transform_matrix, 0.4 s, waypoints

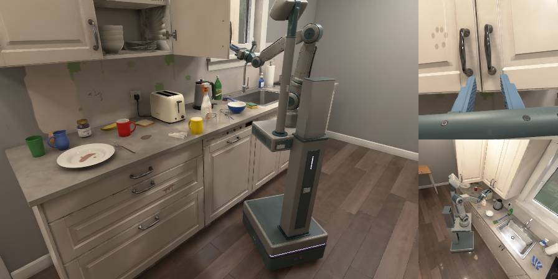R 414 294 1426, 70 59 40, 64 -77 0, 35. Base. Camera -1237 864 1508, 89 -22 -40, -24 -97 -1
matrix: -0.309 0.642 0.701 0.414 -0.255 -0.766 0.590 0.294 0.916 0.004 0.400 1.426; gripper: 0.035
base: 0.000 0.000 0.000

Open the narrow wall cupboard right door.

matrix: -0.429 0.657 0.619 0.500 -0.370 -0.754 0.543 0.368 0.824 0.004 0.567 1.506
base: 0.000 0.000 -0.001
